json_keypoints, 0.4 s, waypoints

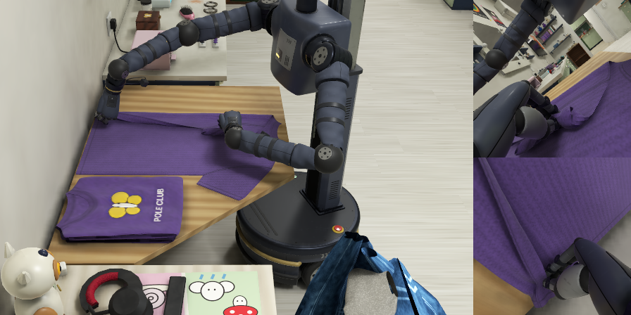R 732 -214 746, 19 -67 -72, 29 73 -61, 0, tips 14 36 125, 22 50 126, 5 51 126, -12 47 122, -27 49 110. L 330 37 749, -14 -60 -79, 26 75 -61, 0, tips 15 -38 125, 22 -53 126, 4 -51 128, -13 -47 121, -28 -49 109. Base. Camera 1021 1668 1859, -33 -75 -57, -92 39 2
{"right": {"points": [709.4, -133.7, 831.8, 728.8, -221.6, 751.9, 734.5, -206.9, 739.6], "thumb": [14.4, 36.3, 124.9], "index": [21.6, 49.9, 125.5], "middle": [5.1, 50.6, 126.0], "ring": [-12.5, 47.0, 122.1], "little": [-27.2, 48.8, 109.6]}, "left": {"points": [347.2, 108.1, 844.1, 332.4, 44.2, 743.1, 327.2, 29.3, 755.3], "thumb": [15.2, -38.1, 125.2], "index": [22.5, -52.6, 126.3], "middle": [4.4, -51.1, 127.6], "ring": [-12.6, -47.1, 121.2], "little": [-27.9, -48.9, 109.1]}, "base": [0.0, 0.0, 0.000]}

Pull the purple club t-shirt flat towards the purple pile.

{"right": {"points": [713.9, -119.4, 828.3, 733.3, -212.0, 753.8, 738.9, -197.8, 740.3], "thumb": [19.7, 74.7, 105.2], "index": [18.3, 28.3, 114.7], "middle": [4.9, 38.2, 119.1], "ring": [-12.5, 47.7, 122.0]}, "left": {"points": [348.2, 110.5, 840.0, 330.9, 40.5, 743.5, 325.9, 26.3, 756.8], "thumb": [19.8, -76.7, 104.6], "index": [18.3, -29.4, 115.3], "middle": [4.8, -36.8, 119.4], "ring": [-12.6, -47.0, 121.2]}}
